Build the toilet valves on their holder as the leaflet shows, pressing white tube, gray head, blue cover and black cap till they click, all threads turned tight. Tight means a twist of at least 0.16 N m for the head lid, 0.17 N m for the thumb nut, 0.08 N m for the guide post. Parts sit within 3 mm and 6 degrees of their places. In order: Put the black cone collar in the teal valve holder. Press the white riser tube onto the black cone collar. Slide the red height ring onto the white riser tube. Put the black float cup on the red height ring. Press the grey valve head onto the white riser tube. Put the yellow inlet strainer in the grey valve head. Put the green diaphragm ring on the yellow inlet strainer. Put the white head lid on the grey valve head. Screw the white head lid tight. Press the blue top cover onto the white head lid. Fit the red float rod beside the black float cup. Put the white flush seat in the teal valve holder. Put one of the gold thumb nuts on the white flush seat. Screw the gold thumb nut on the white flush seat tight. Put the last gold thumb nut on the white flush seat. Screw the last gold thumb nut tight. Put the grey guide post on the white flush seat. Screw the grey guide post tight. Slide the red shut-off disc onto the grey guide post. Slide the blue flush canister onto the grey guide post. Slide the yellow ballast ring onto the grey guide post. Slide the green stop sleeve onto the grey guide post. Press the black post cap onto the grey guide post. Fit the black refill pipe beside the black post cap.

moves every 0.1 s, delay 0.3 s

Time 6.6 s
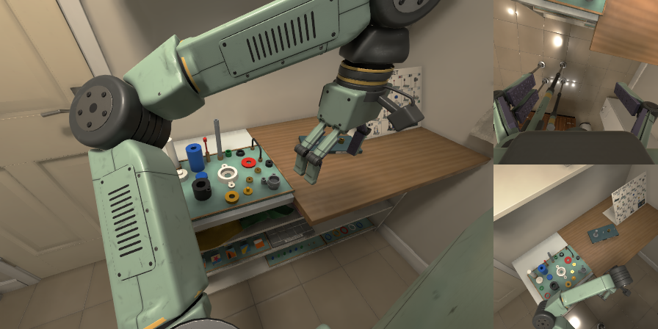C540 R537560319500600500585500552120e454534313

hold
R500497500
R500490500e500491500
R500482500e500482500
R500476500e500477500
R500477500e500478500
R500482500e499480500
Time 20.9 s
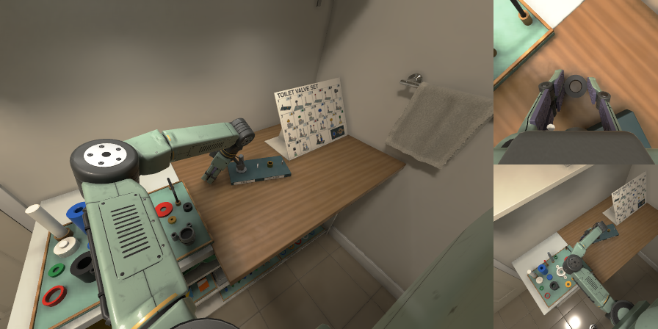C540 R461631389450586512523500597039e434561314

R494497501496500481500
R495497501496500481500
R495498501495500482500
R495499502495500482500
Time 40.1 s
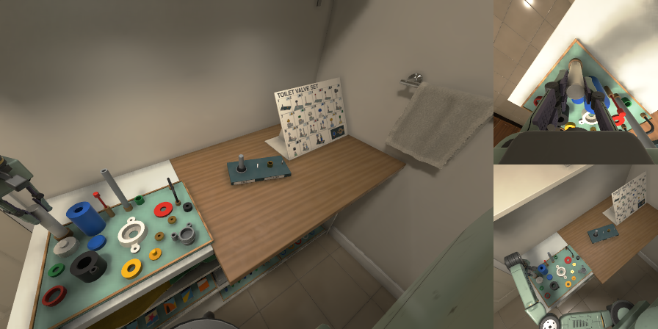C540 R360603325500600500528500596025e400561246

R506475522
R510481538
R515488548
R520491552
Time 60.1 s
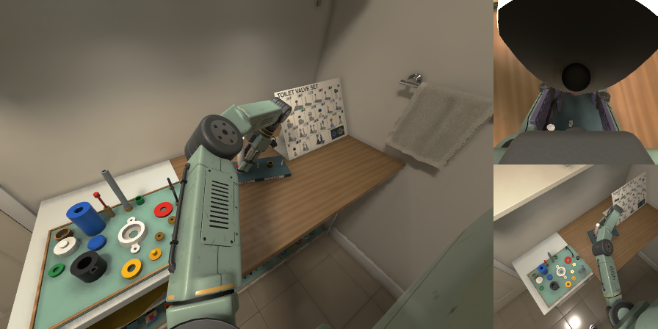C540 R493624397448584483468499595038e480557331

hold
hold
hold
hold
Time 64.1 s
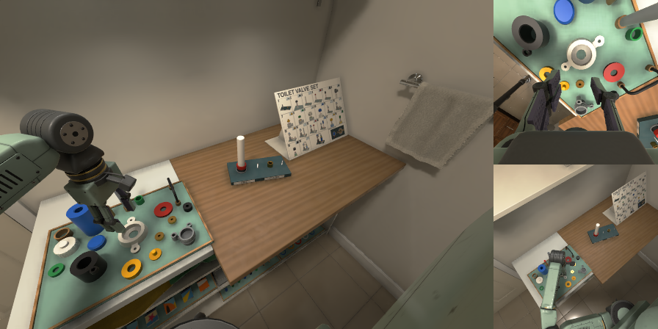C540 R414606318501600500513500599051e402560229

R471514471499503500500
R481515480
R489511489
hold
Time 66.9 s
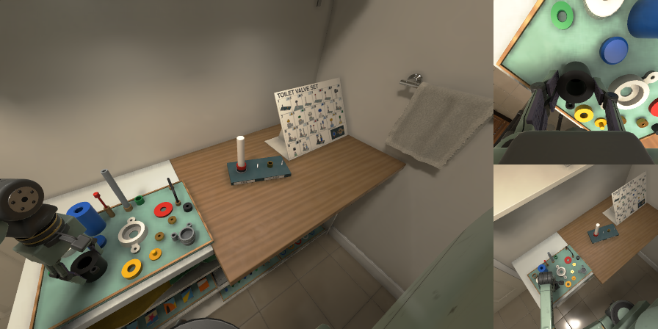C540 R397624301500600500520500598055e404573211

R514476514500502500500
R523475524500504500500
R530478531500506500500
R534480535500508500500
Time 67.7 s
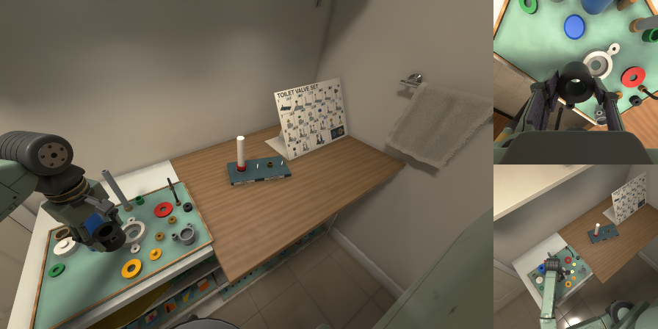C540 R413609317499600500531501595055e401562229

R537484537501511500500
R537483538501512500500
R536484537501512500500
R538483538501513500500
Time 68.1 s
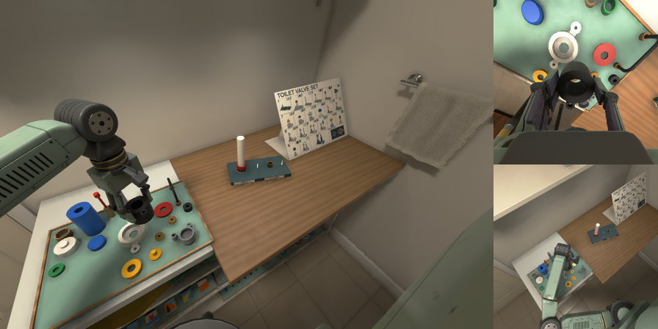C540 R429602333499600499545501589055e401557249

R537484537500513500500
R537483537500513500500
R536484536501512499500
R537484537501512499500
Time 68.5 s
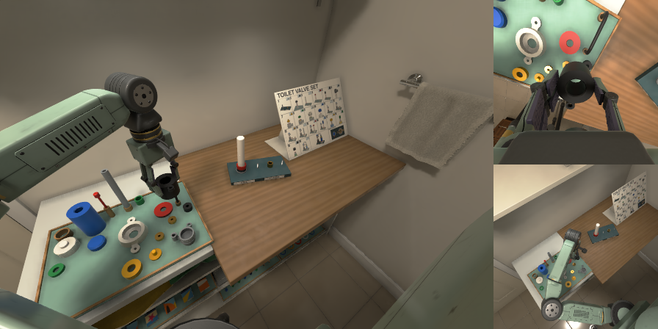C540 R444595349499600500561501579055e406553269

R537484538501512500500
R537484537501512501500
R537484537501511500500
R536484537501511500500
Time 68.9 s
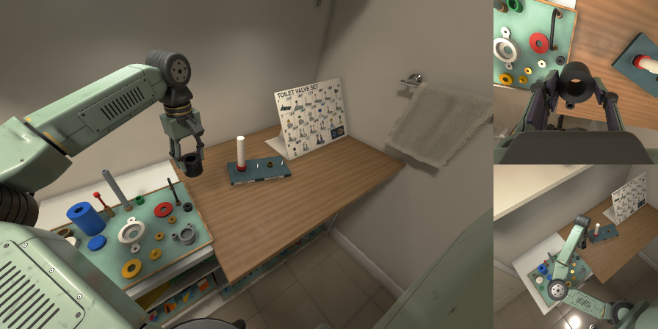C540 R460588364500600500574500567055e416549288

R537484538500510500500
R536485537501509500500
R537485537501508500500
R534488534501507500500
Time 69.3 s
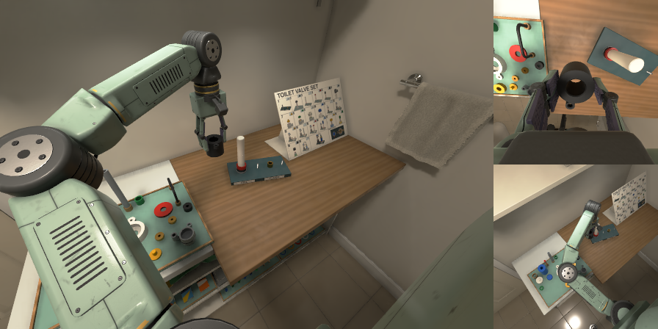C540 R475581380500600499584501555055e432547306

R529494529501506500500
R520502521
R509510511
R502512504501500500500
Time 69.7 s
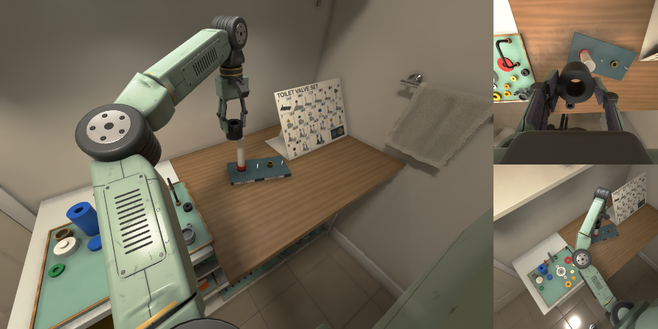C540 R489576394500600499589500545055e451545318

R499507501
R500502500
R500500500
hold
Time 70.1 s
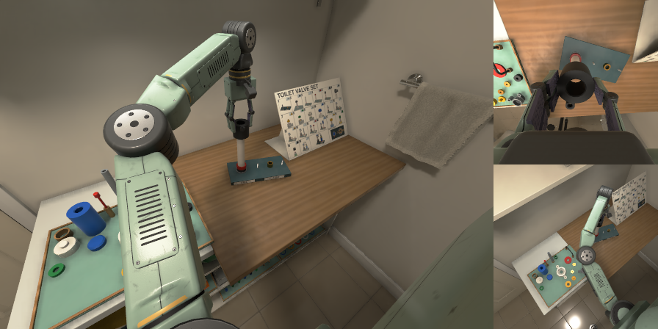C540 R492580397500600500590500544055e453547320

R499501500
R499503501
R499506501
R499508500
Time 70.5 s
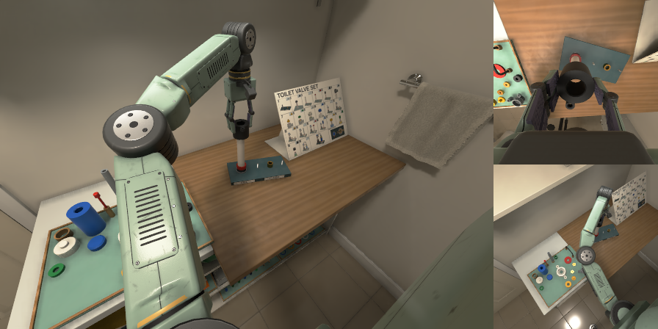C540 R492580397500600500590500545055e453547320

R500512500
R500517500
R500524500
R500530500
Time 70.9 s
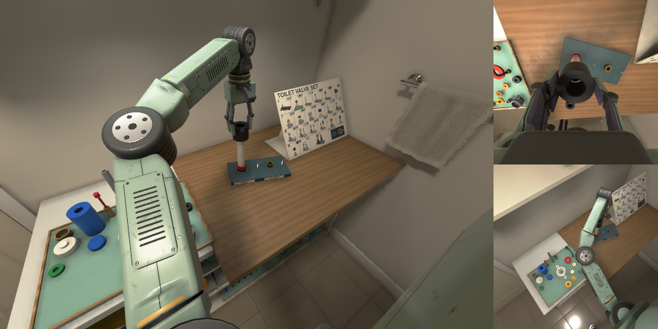C540 R492583397500600501589500545055e452549320

R500534500
R500536500
R500535500
R500535500
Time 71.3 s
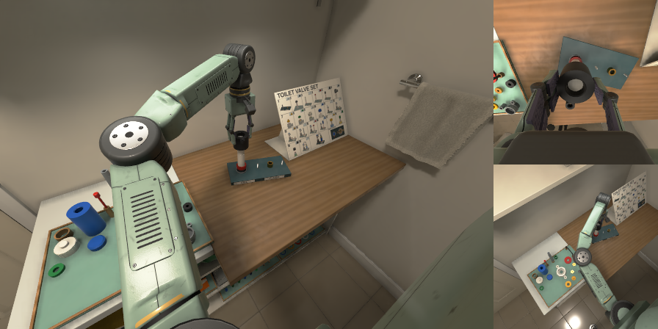C540 R492595397500600500589500545055e448555320

R500532500
R500524500
R500514500
hold
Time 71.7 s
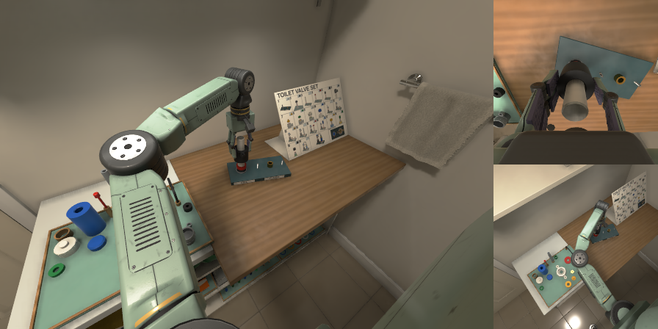C540 R492610397500600500590500545055e444561321

hold
hold
hold
R500500500500500500513
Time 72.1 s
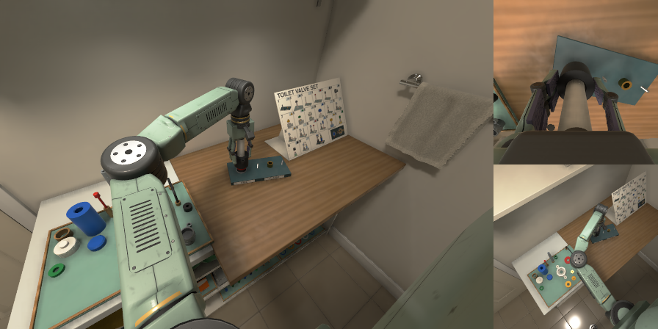C540 R492613397500600500590500545055e443563321

hold
hold
hold
hold
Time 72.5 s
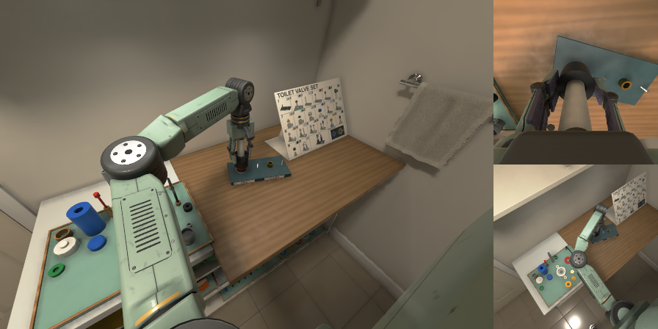C540 R492613397500600500590500545059e443563321

hold
R500498500
R500490500
R500481499
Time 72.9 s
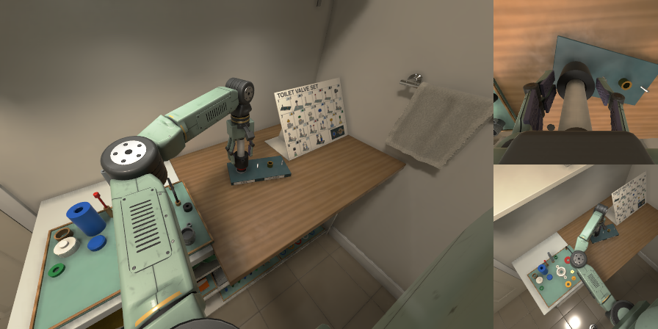C540 R492613397500600500590500545068e443563321

R501476493500499500500
R501476485500497500500
R500484469500492500500e481485483
R498494455500487500500
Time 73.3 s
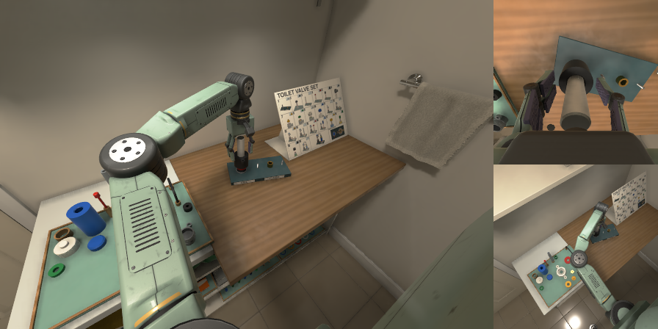C540 R492607396500600500589500545068e444560320

R495502445499482500500
R493505444499479500500
R488507444499476500500
R484507445499474499500
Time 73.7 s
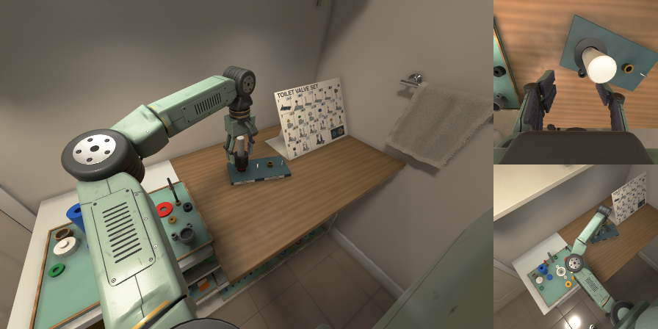C540 R491603379500600501580500559068e433555311

R479508445499472499500
R475509447499472499500
R471509451499472500500
R467509453498473500500
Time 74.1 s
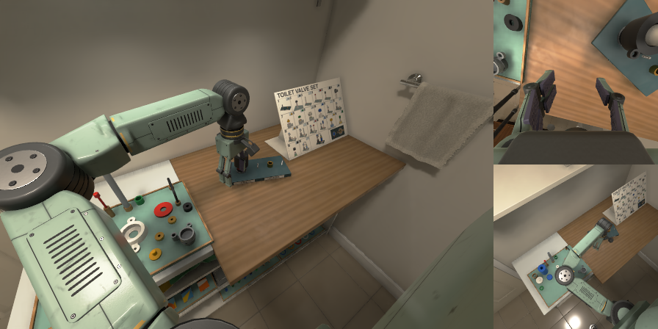C540 R485606356499600501554499584068e419552294

R463509456499475499500
R460509459499477499500
R459510463499480500500
R461512467499484500500
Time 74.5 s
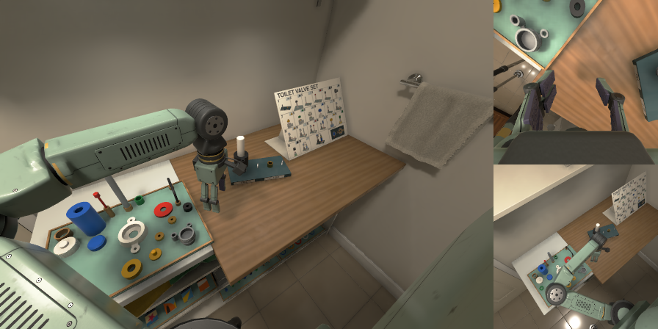C540 R472610337500600501519499598068e408550272

R470514477499490500500
R480514486499495500500e497505477
R491509495
R497503499
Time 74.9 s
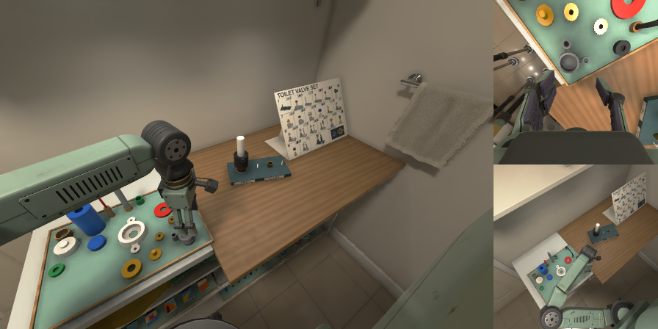C540 R456614324500600501496499600068e403554251

hold
hold
R500509500500499500491
R500517500
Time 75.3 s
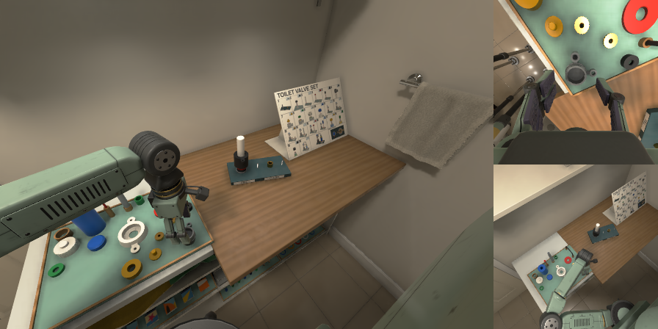C540 R454617322500600500494500600068e402554248

R500520500
R500516500
R501510500
hold
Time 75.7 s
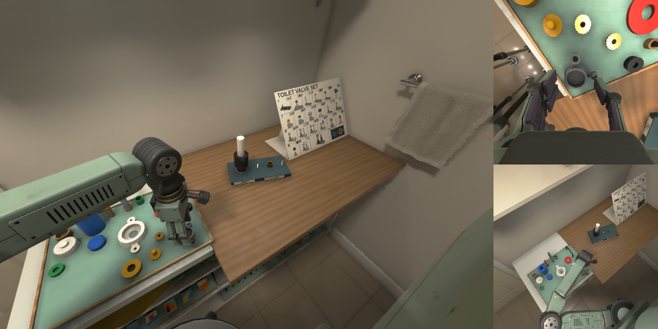C540 R454622322500600500493500600059e402556249

hold
hold
R499500500500500500471
hold
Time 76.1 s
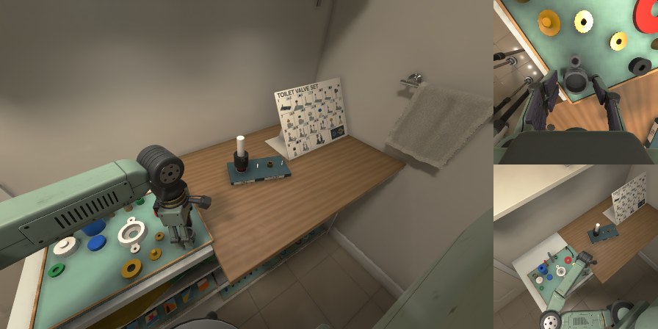C540 R454625322500600500493500600059e401557249

hold
hold
hold
hold
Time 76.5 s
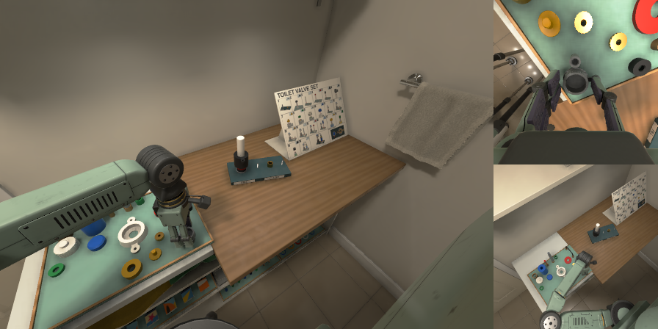C540 R454625322500600500493500600044e401557249

hold
hold
hold
hold
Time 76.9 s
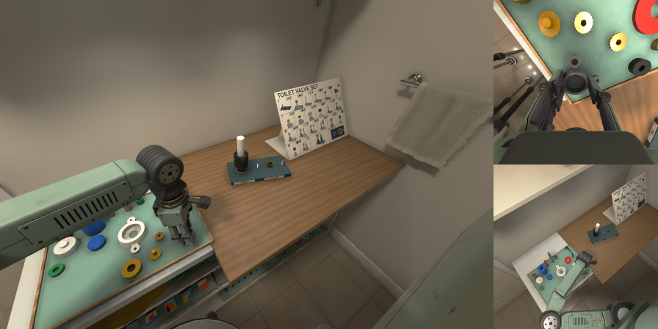C540 R454625322500600500493500600040e401557249

R500495500
R501487500
R504477506500495500500
R509470517500487500500
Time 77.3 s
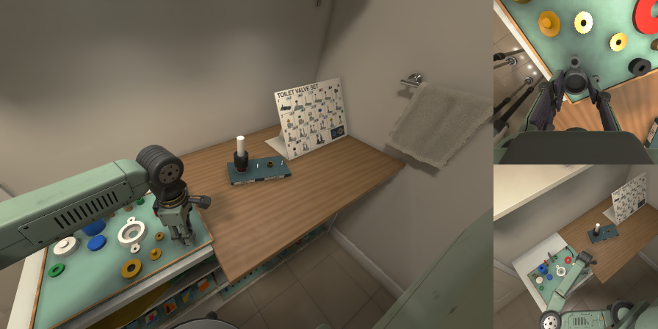C540 R454624322500600500493500600039e401557249

R513470527500479500500e506491531
R516472532500470500500e507495538
R517476534500464500500e508499541
R516480532500463500500e511494536
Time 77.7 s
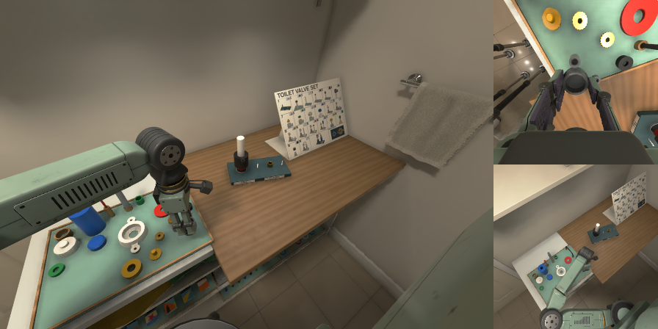C540 R457613328500600500477500597039e404552255

R515482530501463500500e510500534
R513483527501463500500e512494528
R513484526501463500500e512495527
R513485525500462500500e513495526
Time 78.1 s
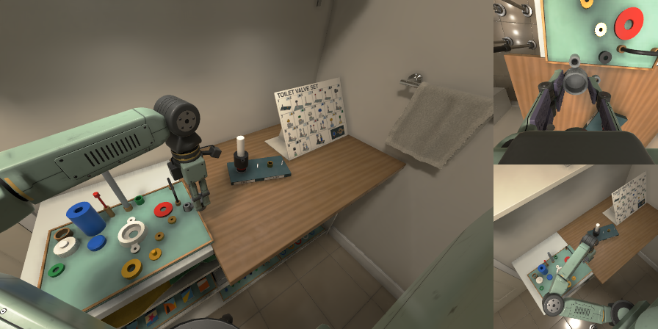C540 R464604342500600500432500573039e408550271

R513486524500463500500e515491523
R512486524500463500500e515493522
R511485524501464500500e514496522
R512485524501462500500e516492520
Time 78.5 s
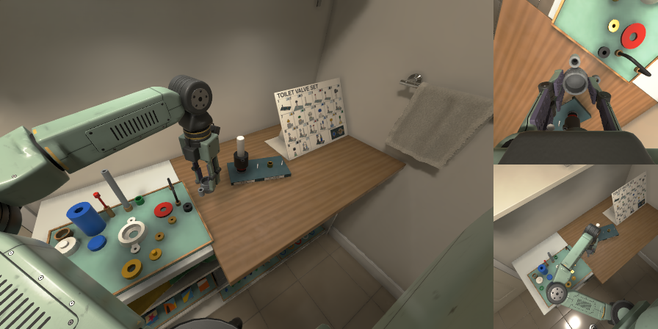C540 R469598352500600499404501527039e414548282

R512485524501462500500e517493521
R512486524501463500500e517497522
R511486524500464500500e518494520
R512486524500463500500e520495521
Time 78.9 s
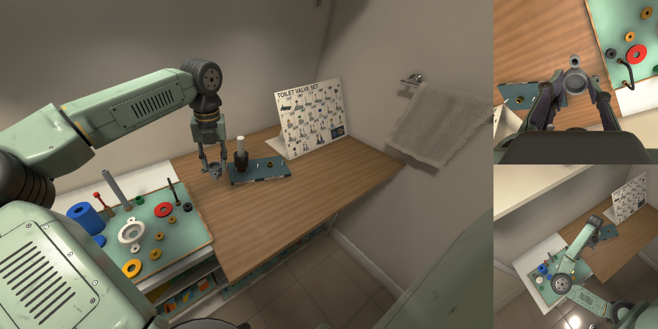C540 R474591362500600500404500474039e420545291

R513485524501463500500e520498522
R513485525501463500500e522495520
R513484527500463500500e527489519
R514483528500463500500e531487519
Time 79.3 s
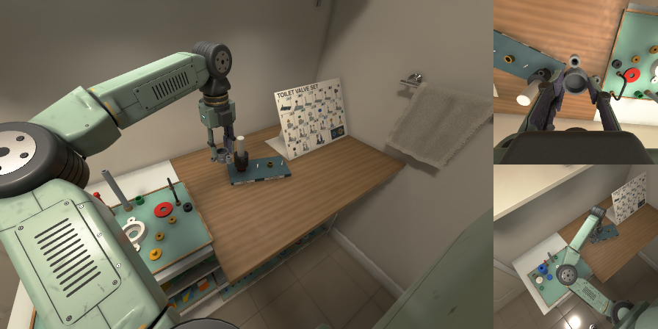C540 R479585372500600500430500429039e428544300

R515483530501463501500e534489520
R517483533501464501500
R517487532501468500500
R515495529501474500500
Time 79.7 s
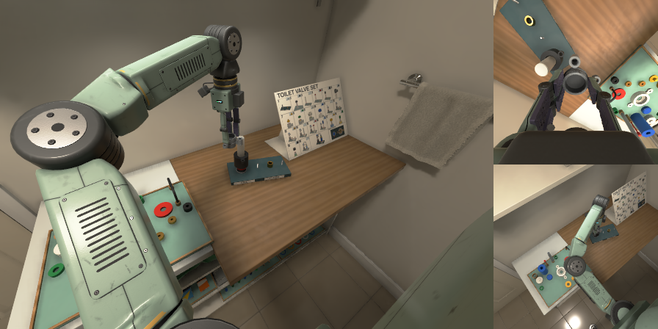C540 R485579384500600500477500403039e441539309

R510506522501482500500
R505515512501491500500
R501516504
R500509500
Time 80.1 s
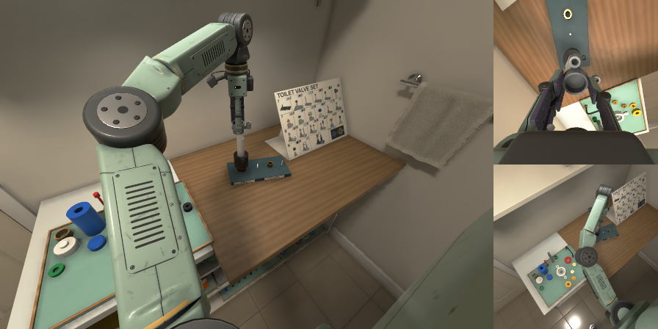C540 R491576396500600500515500401039e455539317

hold
hold
hold
R501502500
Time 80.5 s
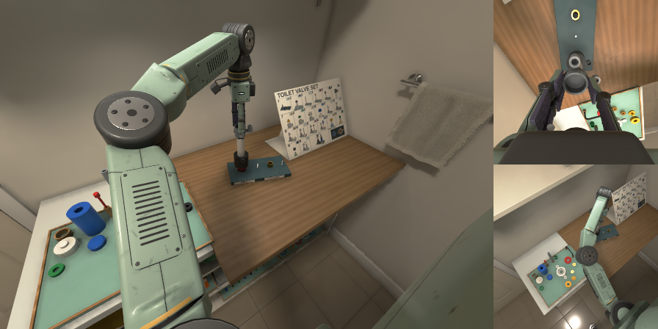C540 R491580397500600501517501402039e454541317

R503505499
R502508499
R501508499
R500506500
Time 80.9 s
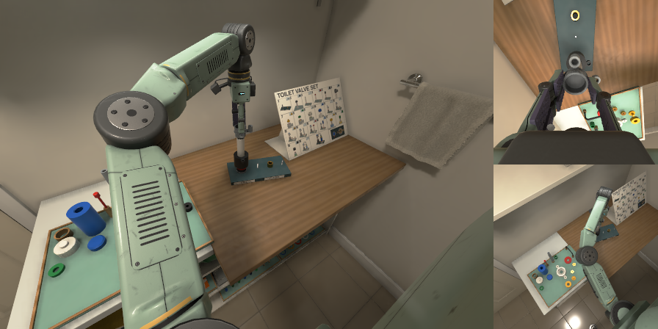C540 R492581397500600501517501401039e454541317

hold
hold
R501506500
R501511500
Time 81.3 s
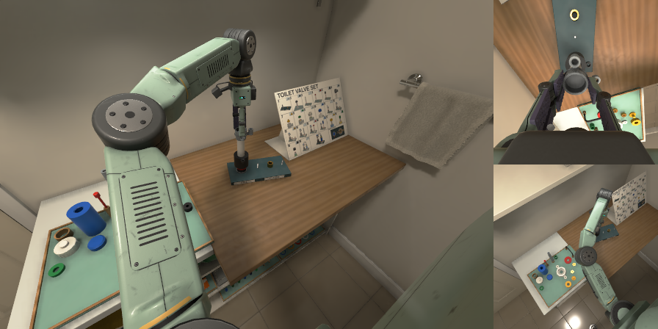C540 R492583397500600501517501401039e453542317

R501515501
R501513501
R501515500
R501519501
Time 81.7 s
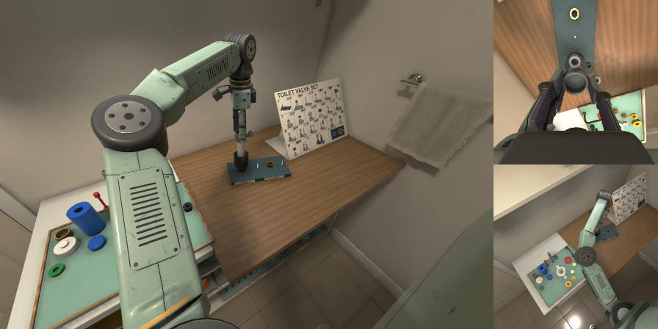C540 R492586397500600501517501401039e452543317

R501519501
hold
hold
R502510501
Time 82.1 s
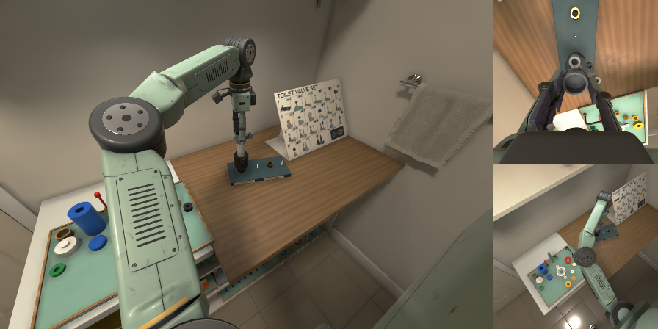C539 R492587397500600502517502402039e451543318

R502504501
R502500501
R502498501
hold
